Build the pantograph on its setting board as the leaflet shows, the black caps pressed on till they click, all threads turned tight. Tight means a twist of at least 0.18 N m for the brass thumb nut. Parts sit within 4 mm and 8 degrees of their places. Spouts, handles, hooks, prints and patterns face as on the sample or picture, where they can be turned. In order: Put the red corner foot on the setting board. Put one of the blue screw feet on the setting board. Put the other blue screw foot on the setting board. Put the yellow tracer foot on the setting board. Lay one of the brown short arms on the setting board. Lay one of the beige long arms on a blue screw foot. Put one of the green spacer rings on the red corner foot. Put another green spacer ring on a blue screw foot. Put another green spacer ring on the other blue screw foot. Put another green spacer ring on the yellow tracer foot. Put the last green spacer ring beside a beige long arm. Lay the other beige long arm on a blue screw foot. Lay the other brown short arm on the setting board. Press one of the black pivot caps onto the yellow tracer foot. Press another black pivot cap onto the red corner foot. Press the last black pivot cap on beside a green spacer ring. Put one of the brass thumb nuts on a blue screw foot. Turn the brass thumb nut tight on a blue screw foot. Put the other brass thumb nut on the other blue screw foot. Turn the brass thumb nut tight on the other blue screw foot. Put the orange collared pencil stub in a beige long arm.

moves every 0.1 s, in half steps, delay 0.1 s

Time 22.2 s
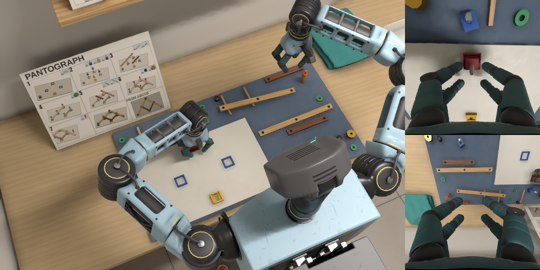C564 R561779445500600500408500461032t519476631i519524631m481524631r481476631e627736407 L489842404501600499591500541031t519523631i519476631m481477631r481523631e442765347

L478452554483468489500
L474454561481464488500
L474460561482464487500
L478470554484468487500
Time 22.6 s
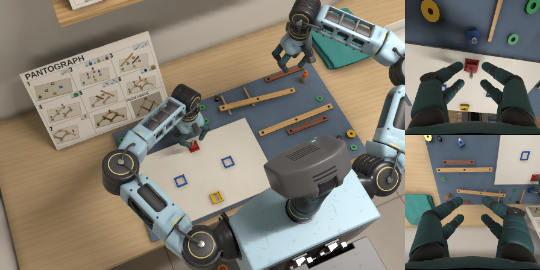C564 R561780445500600500408500461032t519476631i519524631m481524631r481476631e627736407 L486835411506599491584500554031t519523631i519476631m481477631r481523631e446764351

L482486540489476490500
L488502523494486495500
L495510511
hold
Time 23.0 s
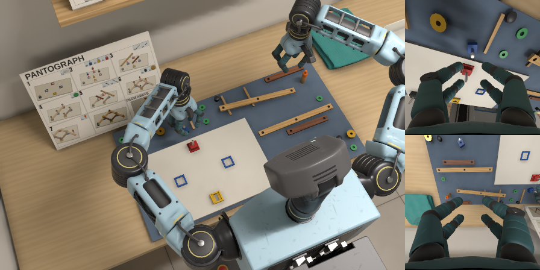C564 R561780445500600500408500461032t519476631i519524631m481524631r481476631e627736407 L483831419514598485575500566031t519523631i519476631m481477631r481523631e450765356

hold
hold
hold
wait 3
L500510496t500498499i500504499m500504499r500497499
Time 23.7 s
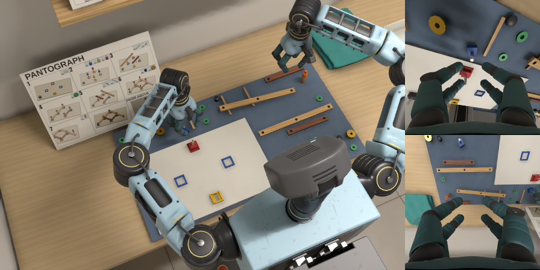C564 R561780445500600500408500461032t519476631i519524631m481524631r481476631e627736407 L483833420514598485575500567031t519523631i519476631m481477631r481523631e451766356

L498522495t500495499i500509498m500509498r500492498
L498538495t500499500i500503500m500503500r500498500
L497550496t500501501i500499501m500498501r500501501
L499554497i500496501
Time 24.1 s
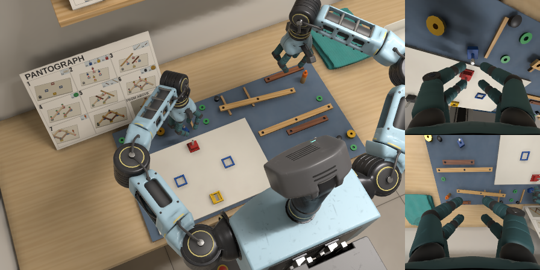C564 R561779445500600500408500461032t519476631i519524631m481524631r481476631e627736407 L483836419514598484575500567024t519521630i519481630m481482630r481519630e451767356

L501552498
L499542497
L501532498m500499500r500501500
hold
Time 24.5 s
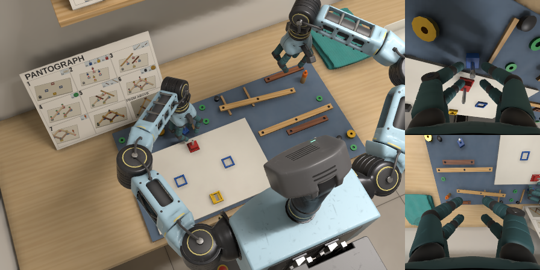C564 R561780445500600500408500461032t519476631i519524631m481524631r481476631e627736407 L482844419514598484575500567029t519523631i519478631m481478631r481522631e452771357

hold
L499502497
hold
hold
hold
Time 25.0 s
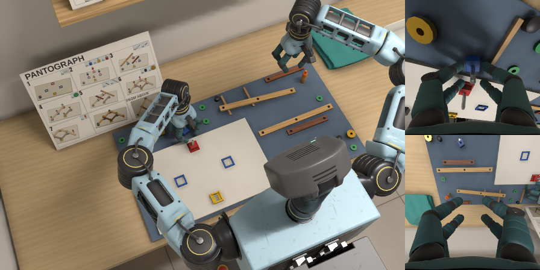C564 R561780445500600500408500461032t519476631i519524631m481524631r481476631e627736407 L482846419514598485575500567029t519523631i519478631m481477631r481522631e452772357

Lt500495500i500505500m500506500r500495500
hold
Lt500495500i500505500r500495500
Lt500495500i500505500m500506500r500495500
Lt500500499i500501500m500506500r500495500
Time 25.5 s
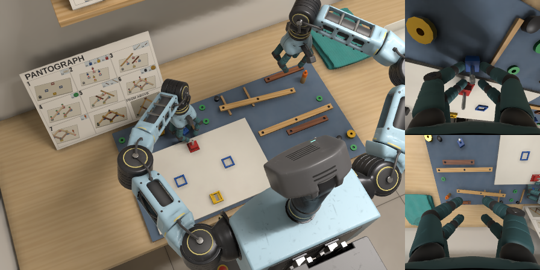C564 R561780445500600500408500461032t519476631i519524631m481524631r481476631e627736407 L482846419514598485575500567022t519519631i519481632m481483631r481518631e452772357

Lm500506500r500495500
Lt500500499i500500499m500506499r500495500
Lm500506500r500495500
Lt500501500m500506500r500495500
